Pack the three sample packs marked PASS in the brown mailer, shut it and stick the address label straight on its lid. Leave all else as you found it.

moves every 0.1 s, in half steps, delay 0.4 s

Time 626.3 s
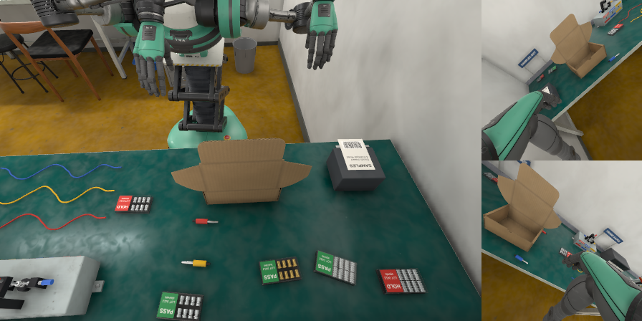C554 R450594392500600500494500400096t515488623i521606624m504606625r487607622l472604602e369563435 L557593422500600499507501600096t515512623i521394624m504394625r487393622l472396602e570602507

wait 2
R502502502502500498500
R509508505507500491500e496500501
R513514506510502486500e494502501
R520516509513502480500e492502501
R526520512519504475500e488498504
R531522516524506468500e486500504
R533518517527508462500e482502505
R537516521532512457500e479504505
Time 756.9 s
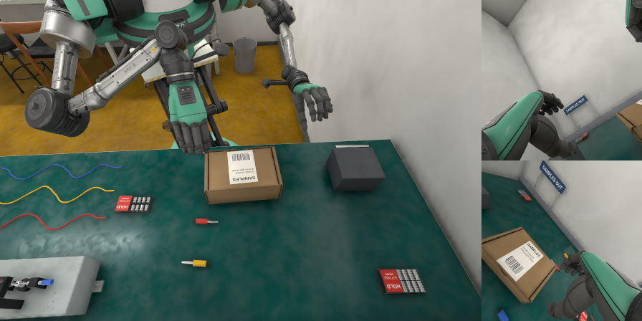C554 R478604345495600498531500405067t515506624i521587625m504588625r488587621l472587609e395588351 L552611365512547412494588546070t515496625i521411626m504411625r488410622l473409608e544599502

R560536479496506499500t500502500i500496500m500495500r500496500
R558536479t500503500
R550538483498504498500i500497500m500499500
R540540486498504498500i500499500m500499500
R523540493
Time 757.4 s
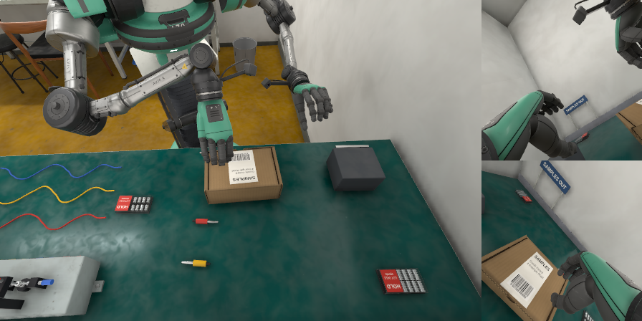C554 R493612340494600496526498403034t515522624i521571625m504572625r488571621l472574609e406587351 L552611365512547413494588546070t515496625i521411626m504411625r488410622l473409608e544599502

R508536499
R500526500
R498518500
R499510494
R499508490i500501500
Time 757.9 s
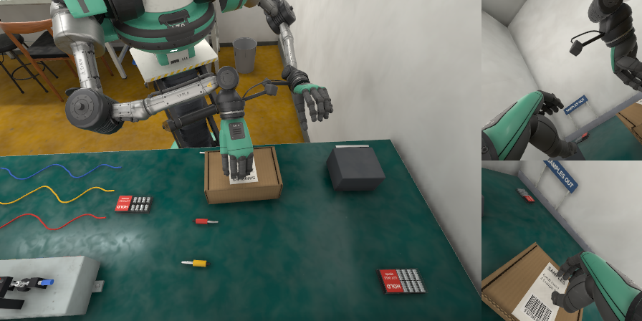C554 R503623336495600495523496403030t515524624i521569625m504569625r488569621l472572609e416590354 L552611365512547413494588546070t515496625i521411626m504411625r488410622l473409608e544599502

R498508486i500502500
R498508484e497494494
R498508488t500504500i500503501
hold
Rt500506499
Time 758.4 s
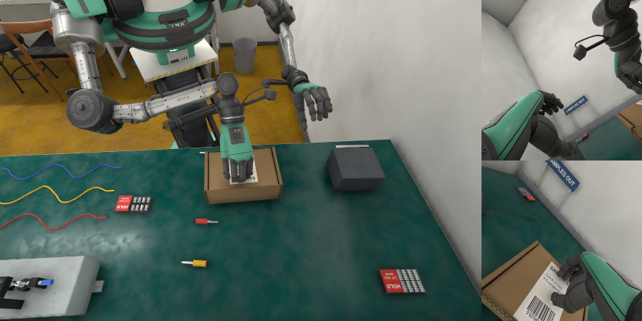C554 R503625336496600495523496403031t515522625i521567625m504569625r488569621l472572609e415591354 L552610366512547412494588546070t515496625i521411626m504411625r488410622l473409608e544599502

Rt500506499
R495504497t501503499i501506501m500503500r500503500l500502500
R490476497t501495499i501514500m500508500r500509500l500508500
R478446499t500486500i500521500m500513500r500513500l500513500
R453436507498502498500t500482500i500518499m500516500r500515500l501513500
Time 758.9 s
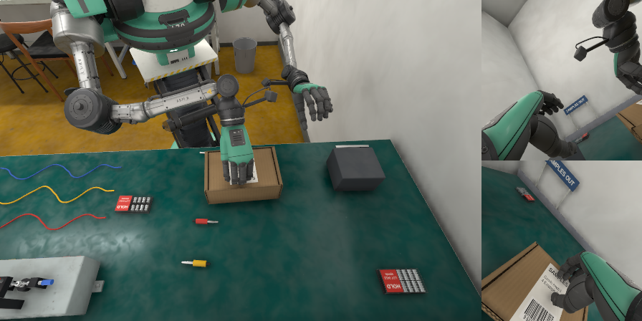C554 R504625334496600495523496403031t515523625i521568625m504569625r488569621l472572609e415590354 L552611366512547412494588546070t515496625i521411626m504411625r488410622l473409608e544599502

R425446513t500486501i499509500m500512500r500512500l501509500
R411452515t500492500i500502500
R413450511502500502500l500503499e432482488
R420454508i500499500e438478489
R432460506
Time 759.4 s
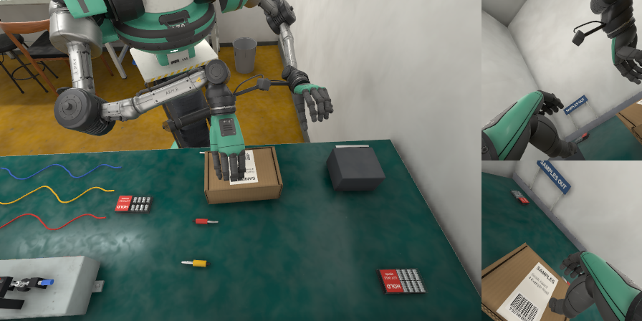C554 R496615335496600494522495403063t515510624i521589625m504585625r487585621l472587610e411588352 L552611365512547412494588546070t515496625i521411626m504411625r488410622l473409608e544599502

R450472503
R468480503
R484490502500498502500
R496498501
hold
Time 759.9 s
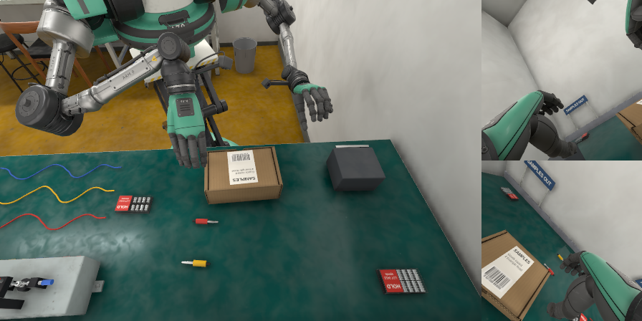C554 R476604337496600494522495403070t515505624i521590625m504589625r487590621l473590609e393585349 L552611365512547412494588546070t515496625i521411626m504411625r488410622l473409608e544599502

hold
hold
hold
hold
hold
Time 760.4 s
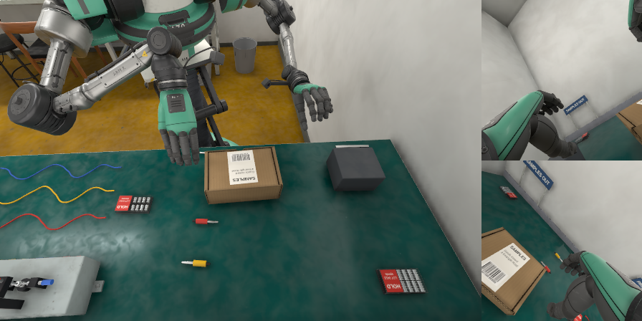C554 R473602338495600494523496403070t515505624i521590625m504589625r487590621l473590609e390584349 L552611365512547412494588546070t515496625i521411626m504411625r488410622l473409608e544599502

hold
hold
hold
hold
hold
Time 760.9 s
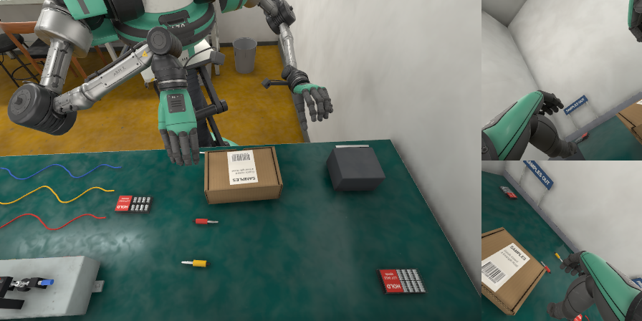C554 R473602338495600494523496403070t515505624i521590625m504589625r487590621l473590609e390584349 L552611365512547412494588546070t515496625i521411626m504411625r488410622l473409608e544599502

hold
hold
hold
hold
hold
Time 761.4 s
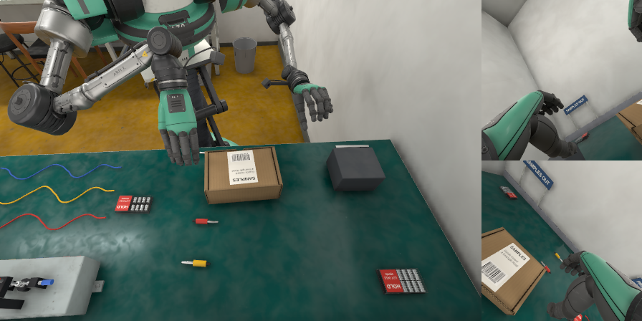C554 R473602338495600494523496403070t515505624i521590625m504589625r487590621l473590609e390584349 L552611365512547412494588546070t515496625i521411626m504411625r488410622l473409608e544599502

done
